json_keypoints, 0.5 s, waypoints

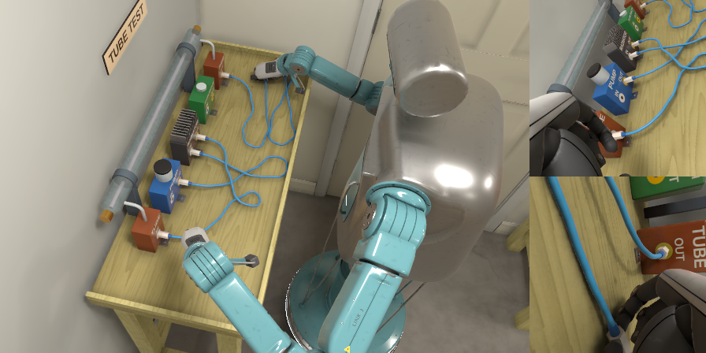R 508 -440 2, 18 -55 -82, 95 31 0, 2, tips 18 33 105, 21 58 106, 6 43 71. L 414 342 176, 0 0 -100, -69 72 0, 15, tips 17 -26 107, 17 -69 107, 6 -43 74. Base. Camera 195 726 1108, 14 -56 -81, -95 -31 5
{"right": {"points": [486.6, -373.7, 100.3, 497.4, -443.2, 2.4, 518.6, -436.2, 2.4], "thumb": [17.9, 33.3, 105.1], "index": [20.8, 57.9, 106.4], "middle": [6.3, 43.5, 71.2]}, "left": {"points": [413.9, 342.6, 296.5, 401.9, 355.0, 176.4, 426.4, 329.4, 176.6], "thumb": [17.3, -25.6, 106.6], "index": [17.4, -68.6, 107.5], "middle": [6.0, -43.4, 73.8]}, "base": [0.0, 0.0, 0.000]}

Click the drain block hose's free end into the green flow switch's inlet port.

{"right": {"points": [472.1, -342.8, 151.2, 503.2, -405.1, 53.0, 519.5, -393.5, 52.8], "thumb": [17.8, 37.9, 103.4], "index": [19.4, 52.6, 104.5], "middle": [6.3, 43.5, 65.4]}, "left": {"points": [413.9, 342.7, 296.5, 401.9, 355.1, 176.5, 426.4, 329.5, 176.6], "thumb": [17.0, -24.9, 106.8], "index": [17.5, -68.4, 107.5], "middle": [5.7, -43.7, 73.7]}, "base": [0.1, -0.1, 0.000]}
